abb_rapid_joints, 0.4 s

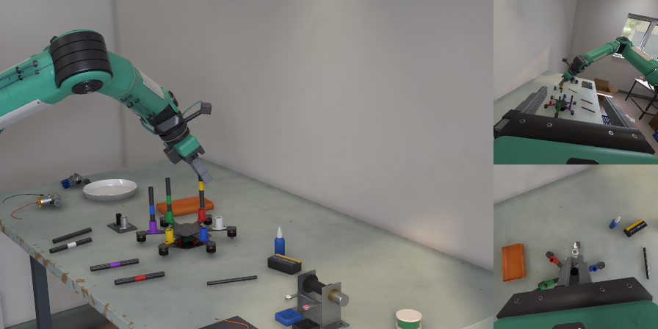R joints -47 129 32 106 -101 48 69, 659 -393 170, 49 -12 -86, -25 -97 0, 11. L joints 51 27 -29 108 -74 58 -32, 565 17 351, 4 -100 -7, -100 -4 1, 110. Torso joints 579. Camera -431 -1907 731, 60 75 -28, 77 -63 -3
T_ROB_R: MoveAbsJ [-46.5,129.2,32.4,106.0,-100.6,48.4,69.2], vmax, fine, tool0;
T_ROB_R: g_MoveTo 11.1;
T_ROB_L: MoveAbsJ [50.6,27.5,-29.4,108.4,-73.5,58.2,-31.7], vmax, fine, tool0;
T_ROB_L: g_MoveTo 110.0;
Set_torso [578.7];

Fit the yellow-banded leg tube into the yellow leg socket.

T_ROB_R: MoveAbsJ [-39.0,121.9,28.0,120.0,-107.7,54.3,77.2], vmax, fine, tool0;
T_ROB_R: g_MoveTo 0.0;
T_ROB_L: MoveAbsJ [50.6,27.5,-29.4,108.2,-73.5,58.2,-31.7], vmax, fine, tool0;
